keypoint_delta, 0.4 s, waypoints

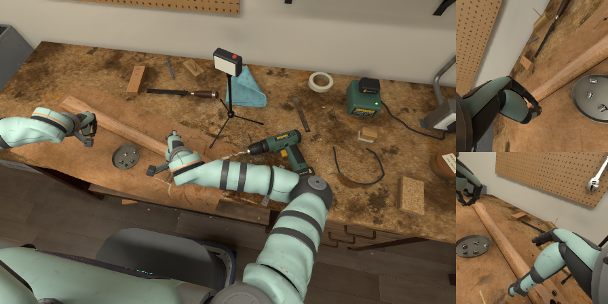R -212 637 328, -49 86 12, -1 -14 99, 81, tips 12 -12 102, 18 88 104, 3 91 105. L -462 628 398, -23 97 -2, -11 -5 -99, 0, tips 14 -32 102, 14 -43 102, 5 -37 62. Base. Camera 750, -3 89 45, 100 4 0

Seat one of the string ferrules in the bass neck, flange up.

R565519478454476526505487521t500500501i500504498m500500499 L546526494471490483464491501t499508503i498489503m500500500 B500500500
